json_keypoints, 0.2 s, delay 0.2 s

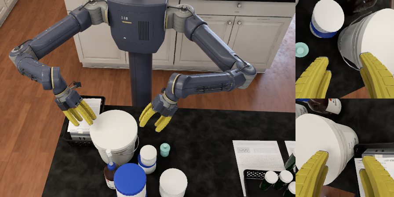R 658 -126 206, 17 46 -87, -13 -86 -49, 61. L 632 148 199, 24 -45 -86, 12 -86 49, 56. Camera 1308 242 1188, -64 -10 -77, -15 99 0
{"right": {"points": [637.8, -181.1, 310.4, 663.3, -90.7, 225.5, 652.4, -160.5, 186.4]}, "left": {"points": [602.7, 202.0, 301.8, 636.7, 114.8, 217.6, 627.2, 180.4, 180.2]}}

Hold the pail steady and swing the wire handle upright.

{"right": {"points": [634.5, -188.7, 276.1, 665.6, -80.2, 218.9, 650.3, -135.1, 162.5]}, "left": {"points": [556.8, 221.3, 239.3, 600.4, 120.5, 186.7, 592.5, 142.7, 153.5]}}
